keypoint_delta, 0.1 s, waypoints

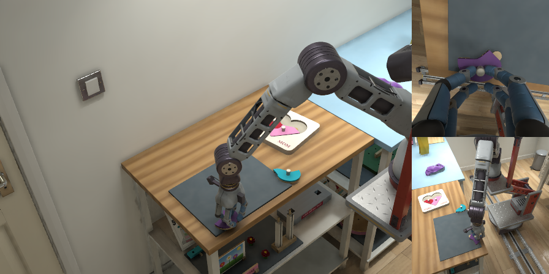R -12 1255 1096, 0 100 0, 66 0 75, 13, tips 18 -14 147, 18 15 147, -18 14 147, -18 -13 147. Base. Camera 2113, -5 64 77, 100 8 0

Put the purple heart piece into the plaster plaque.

R500500500497499497503499503t500499499i500499500m500494500r500506500 B500500500
